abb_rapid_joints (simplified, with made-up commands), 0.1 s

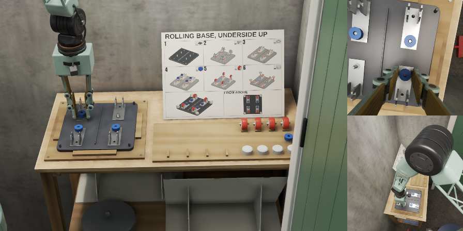R joints 20 43 119 -1 19 161, 656 -231 53, 0 0 -100, 0 100 0, 35. Torso joints 145. Base. Camera -916 -568 1145, 81 1 -58, 0 -100 -2
MoveAbsJ [20.1,42.5,118.5,-0.7,19.0,160.8], v10, fine, tool0;
g_MoveTo 34.5;
Set_torso [145.2];
Set_base [0.0,0.0,0.0];

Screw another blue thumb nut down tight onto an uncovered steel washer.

MoveAbsJ [20.1,42.5,118.6,-0.7,18.9,140.3], v10, fine, tool0;
